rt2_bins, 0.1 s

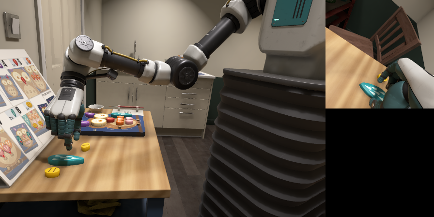R 558 -199 60, -1 0 -100, 41 91 0, 22, tips 15 21 124, 15 73 126, 7 43 74, -10 40 66, -22 39 60. Base. Camera 595 309 305, -49 -83 -28, -87 48 9

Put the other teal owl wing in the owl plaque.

0 129 129 125 128 128 128 197 128 128 128 128 128 128 128 128 128 128 128 128 128 128 128 128 128 128
